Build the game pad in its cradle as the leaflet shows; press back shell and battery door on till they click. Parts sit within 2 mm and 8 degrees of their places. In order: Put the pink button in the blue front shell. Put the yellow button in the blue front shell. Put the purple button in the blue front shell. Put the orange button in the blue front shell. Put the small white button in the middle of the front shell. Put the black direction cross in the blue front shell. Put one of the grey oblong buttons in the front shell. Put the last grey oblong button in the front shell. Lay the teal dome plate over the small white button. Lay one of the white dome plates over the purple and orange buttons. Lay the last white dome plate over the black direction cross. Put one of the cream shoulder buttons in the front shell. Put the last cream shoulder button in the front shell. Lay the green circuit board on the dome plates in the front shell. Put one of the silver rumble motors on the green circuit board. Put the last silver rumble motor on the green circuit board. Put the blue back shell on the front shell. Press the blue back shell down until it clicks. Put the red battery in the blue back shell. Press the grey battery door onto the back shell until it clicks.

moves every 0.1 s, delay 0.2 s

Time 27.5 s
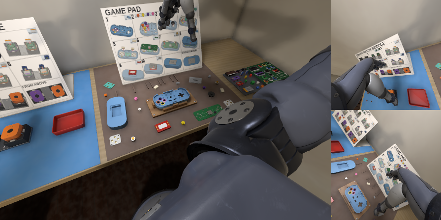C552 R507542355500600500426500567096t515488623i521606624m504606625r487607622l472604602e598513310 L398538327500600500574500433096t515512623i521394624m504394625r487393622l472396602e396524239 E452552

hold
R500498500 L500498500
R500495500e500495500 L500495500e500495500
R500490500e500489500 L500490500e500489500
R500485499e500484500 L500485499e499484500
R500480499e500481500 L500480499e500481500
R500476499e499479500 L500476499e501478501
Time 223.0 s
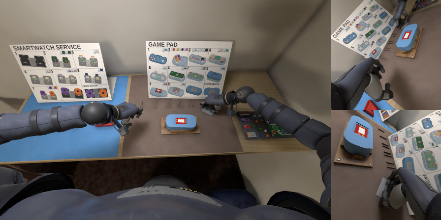C558 R559663350500600500415500552009t517530607i518564608m507544574r490540566l478539559e615590273 L463640321500600500439500421020t517477607i517428608m506457574r490460566l479460559e374576275 E504558

Rt501504499i501496499m500500497r500500497l501500497
Ri500495499m500500497r500500497
Rm500500497r500500497l501500498
Rm500500497r500500497l500501498
R500492500i501495498m500500497r500500497l500501498
R500478500
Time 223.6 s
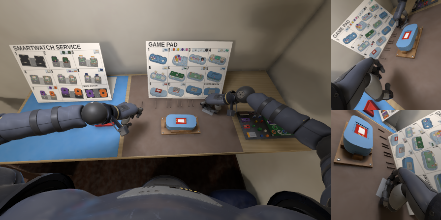C558 R559663350500600500415500552008t518530606i518563608m507544569r490540561l479539556e615590273 L463640321500600500439500421020t517477607i517428608m506457574r490460566l479460559e374576275 E504558

R496465498500499500500m500500497r500501498l500501498
R488457492500497500500e510481502
R475464485500492500500t500505498m500500497r500501498l500501498
R461481478500485500500
R452495474499482500500
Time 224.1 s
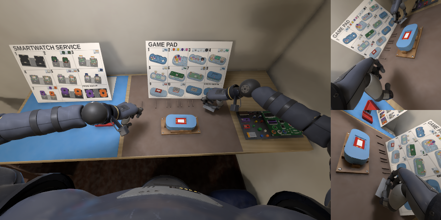C558 R556649349500600500414500550008t518530607i518562608m507544565r490540558l479541553e619585273 L463640321500600500439500421020t517477607i517428608m506457574r490460566l479460559e374576275 E504558

R451500473499481500500m500501499r499501499l500501499
R451500473500481500500
R451500472500482500500
R458503475500485500500r500502499
R469507482500489500500e484507512
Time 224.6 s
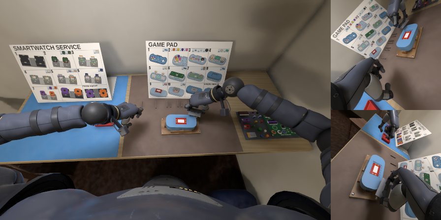C558 R533645335500600500402500521009t518530607i518562608m507545563r490541556l478542551e613587278 L463641321500600500439500421020t517477607i517428608m506457574r490460566l479460559e374576275 E504558

R482508490499493500500e490504508
R493504497
hold
R500499499500500501500
hold
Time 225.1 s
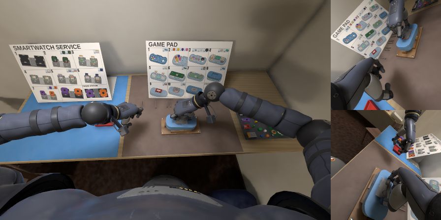C558 R518647327501600500400501503009t518530607i518562608m507545563r490543555l478542551e606590284 L464640321500600500439500421020t517477607i517428608m506457574r490460566l479460559e374576275 E504558

R500500500
R500502500500499500500
R500506500500498500500
R500506499500498500500
R500503499
